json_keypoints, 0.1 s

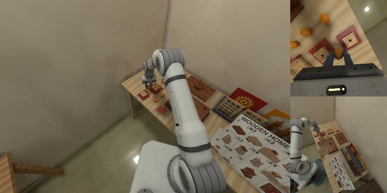R 629 308 78, -1 0 -100, -43 90 0, 30. Base. Camera -5 169 819, 57 15 -81, 26 -97 0
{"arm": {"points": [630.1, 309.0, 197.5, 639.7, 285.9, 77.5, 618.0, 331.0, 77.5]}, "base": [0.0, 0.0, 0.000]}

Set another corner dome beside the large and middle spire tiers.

{"arm": {"points": [664.7, 347.8, 177.1, 668.7, 338.9, 57.1, 660.0, 356.9, 57.1]}}
